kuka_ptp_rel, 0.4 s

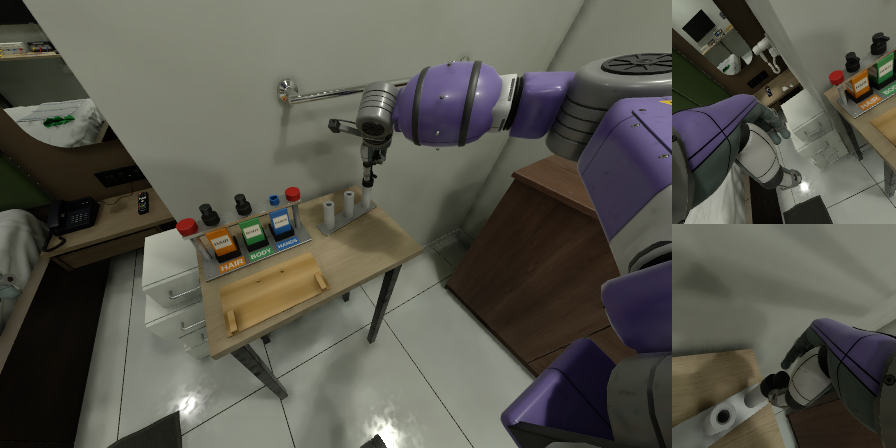R joints 136 58 -111 93 -123 74 -92, 611 -374 126, 2 -2 -100, 71 -70 3, 20, tips 15 22 124, 15 71 125, 7 44 74, -10 40 66. L joints 120 76 -68 137 71 -85 60, 445 239 222, 1 0 -100, -100 -1 -1, 47, tips 15 -16 125, 24 -78 126, 6 -78 125, -10 -40 66. Torso joints 332. Base. Head -29 45. Camera 184 -39 455, 62 -34 -70, -48 -88 0

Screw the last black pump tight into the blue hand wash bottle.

R: GRIP(7.7)
R: SET_thumb({thumb_x 0.0, thumb_y 6.1, thumb_z 0.0})
R: SET_index({index_x 0.2, index_y -6.3, index_z 0.1})
L: GRIP(47.4)
